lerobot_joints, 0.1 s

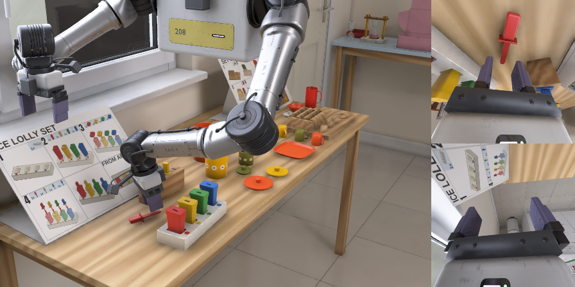R joints 52 32 -47 105 62 -115 54, 512 -188 336, 0 0 -100, 0 100 0, 94. L joints 50 11 -101 91 58 -82 -127, 323 -16 50, -16 11 -98, -56 -83 0, 38. Torso joints 419. Base. Camera 1361 731 747, -82 -44 -38, -48 88 1
{"right_j1.pos": 52.4, "right_j2.pos": 32.4, "right_j3.pos": -46.9, "right_j4.pos": 105.0, "right_j5.pos": 62.3, "right_j6.pos": -115.2, "right_j7.pos": 54.2, "right_grip.pos": 100, "left_j1.pos": 50.0, "left_j2.pos": 10.7, "left_j3.pos": -100.7, "left_j4.pos": 90.5, "left_j5.pos": 58.2, "left_j6.pos": -82.0, "left_j7.pos": -127.0, "left_grip.pos": 40, "t1.pos": 418.5, "forward.pos": 0.0, "left.pos": 0.0, "turn_left.pos": 0.0}

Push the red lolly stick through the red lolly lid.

{"right_j1.pos": 52.5, "right_j2.pos": 32.4, "right_j3.pos": -46.9, "right_j4.pos": 105.0, "right_j5.pos": 62.4, "right_j6.pos": -115.2, "right_j7.pos": 54.2, "right_grip.pos": 100, "left_j1.pos": 51.2, "left_j2.pos": 5.5, "left_j3.pos": -99.0, "left_j4.pos": 80.2, "left_j5.pos": 67.7, "left_j6.pos": -87.5, "left_j7.pos": -133.4, "left_grip.pos": 40, "t1.pos": 418.5, "forward.pos": -0.1, "left.pos": 0.0, "turn_left.pos": 0.0}
